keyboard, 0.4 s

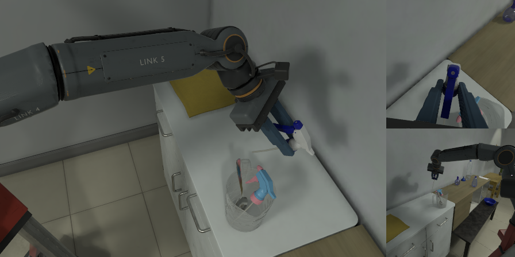R 215 596 433, 60 77 -20, -51 18 -84, 29. Camera 869, 0 78 62, 100 0 0

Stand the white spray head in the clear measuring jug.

> a54 r49 s40 k15 q17 l12 x28
